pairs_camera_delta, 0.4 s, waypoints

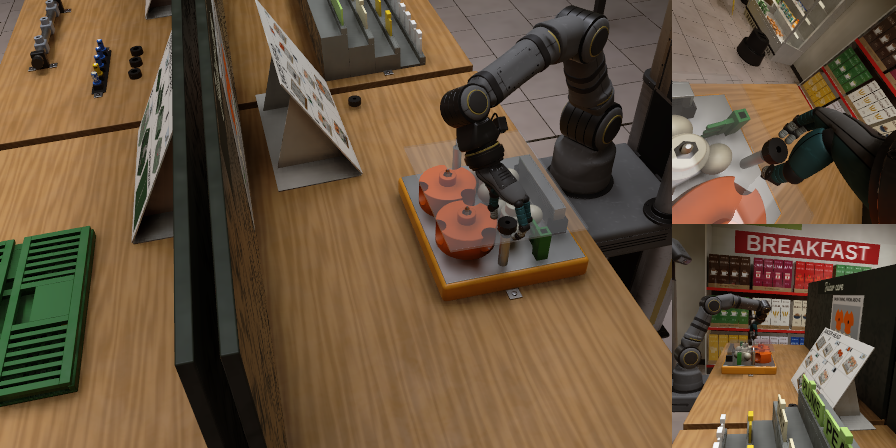R 293 -2 1166, 8 74 67, 55 53 -64, 45, tips 12 10 105, 17 68 106, 3 68 105. Base. Camera 949, -8 -74 -67

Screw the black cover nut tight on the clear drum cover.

position x=-1 y=+3 z=+2 rotation rx=-2.3 ry=-21.7 rz=-19.6 grip=+1 thumb thumb_x=+0 thumb_y=+0 thumb_z=+0 index index_x=+0 index_y=+0 index_z=+0 | base forward=+0 left=+0 turn_left=+0.0
